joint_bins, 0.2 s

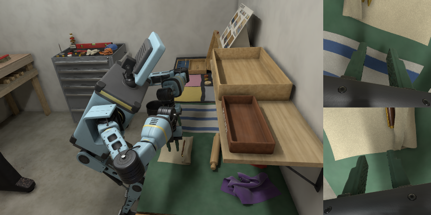R joints 131 61 -83 135 95 -95 -15, 400 -244 81, 10 0 -100, 100 -1 10, 30. L joints 131 7 -84 116 83 -99 16, 400 -34 82, 27 0 -96, -96 4 -27, 31. Torso joints 269. Base. Camera 511 -1073 833, -15 84 -52, 99 13 -8

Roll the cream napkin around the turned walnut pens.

129 128 129 127 131 126 127 70 128 128 128 128 128 128 128 72 128 128 128 128
